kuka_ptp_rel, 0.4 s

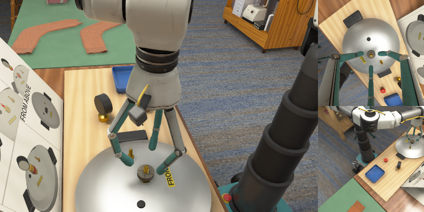R joints 82 6 -94 69 -96 82 -51, 531 119 984, 0 0 -100, 42 -91 0, 52, tips 0 -33 200, 27 16 200, -28 16 199. Torso joints 492. Camera 659 434 1380, -32 -72 -62, -94 34 8

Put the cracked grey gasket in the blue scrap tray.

PTP_REL {A1 -2.04, A2 -0.64, A3 -1.03, A4 -1.88, A5 -1.26, A6 -1.98, A7 -0.86}
GRIP(34.2)
SET_thumb({thumb_x 0.0, thumb_y 10.0, thumb_z -1.9})
SET_index({index_x -10.7, index_y -6.5, index_z -2.1})
SET_middle({middle_x 10.6, middle_y -6.4, middle_z -2.1})
